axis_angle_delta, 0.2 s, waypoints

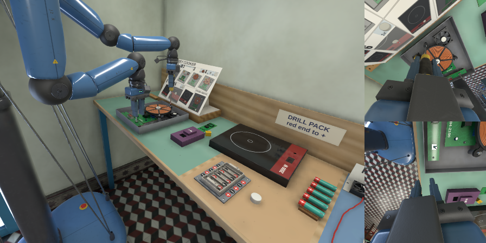R 349 -138 972, 1 0 -100, 99 15 0, 24. L 645 3 1040, 0 0 -100, -74 -68 0, 30. Base. Camera -3 -820 1295, 61 66 -43, 76 -65 7

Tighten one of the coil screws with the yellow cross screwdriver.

right position: 0.1 0.0 0.0; rotation: 0.61 0.79 0.01 0.5
left position: 0.3 0.0 -0.6; rotation: 0.00 0.00 -1.00 30.5; gripper: 0.0
base: 0.0 0.0 0.0
